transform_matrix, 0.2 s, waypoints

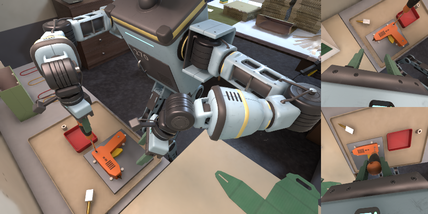R 504 103 224, 0 1 -100, 4 -100 -1, 32. L 427 304 202, 35 -35 -87, -71 -71 -1, 60. Base. Camera 606 555 712, -50 -49 -71, -70 71 1
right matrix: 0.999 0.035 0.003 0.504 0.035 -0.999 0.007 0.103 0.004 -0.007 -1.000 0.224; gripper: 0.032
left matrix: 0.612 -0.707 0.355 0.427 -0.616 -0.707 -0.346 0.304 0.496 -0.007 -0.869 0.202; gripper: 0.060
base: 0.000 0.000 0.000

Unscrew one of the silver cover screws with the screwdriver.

right matrix: 0.852 0.523 -0.001 0.503 0.523 -0.852 0.007 0.104 0.003 -0.006 -1.000 0.223; gripper: 0.001
left matrix: 0.612 -0.707 0.355 0.427 -0.616 -0.707 -0.346 0.304 0.496 -0.007 -0.868 0.203
